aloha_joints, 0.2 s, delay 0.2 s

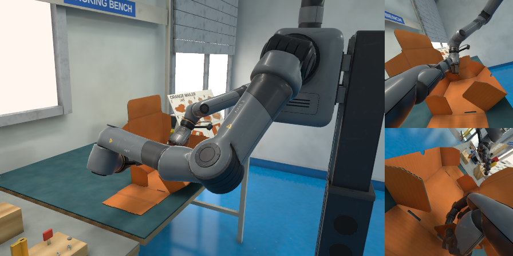R joints 36 59 -61 105 78 -39 -48, 525 -136 861, 22 -2 -98, 6 100 -1, 0, tips 17 34 108, 24 49 109, 6 46 61, -14 43 56. L joints 13 42 -17 90 111 -71 -59, 488 151 910, -18 -56 -81, -35 81 -47, 29, tips 64 -100 76, 33 -138 102, 6 -152 103, -21 -139 103. Torso joints 750. Base. Camera -16 931 1299, 39 -89 -24, -91 -41 4
[0.228, 0.726, -0.304, 1.580, 1.930, -1.233, -1.037, 0.30, 0.064, -0.100, 0.076, 0.033, -0.138, 0.102, 0.006, -0.152, 0.103, -0.021, -0.139, 0.103, 0.624, 1.024, -1.067, 1.838, 1.362, -0.684, -0.840, 0.00, 0.017, 0.034, 0.108, 0.024, 0.049, 0.109, 0.006, 0.046, 0.061, -0.014, 0.043, 0.056, 0.750, 0.000, 0.000, 0.000]

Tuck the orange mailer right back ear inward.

[0.263, 0.635, -0.369, 1.470, 1.896, -1.207, -1.039, 0.28, 0.060, -0.103, 0.074, 0.033, -0.142, 0.097, 0.006, -0.153, 0.101, -0.022, -0.144, 0.097, 0.629, 1.008, -1.071, 1.807, 1.399, -0.696, -0.871, 0.00, 0.023, 0.053, 0.098, 0.023, 0.037, 0.099, 0.006, 0.045, 0.064, -0.014, 0.043, 0.056, 0.749, 0.000, 0.000, 0.000]
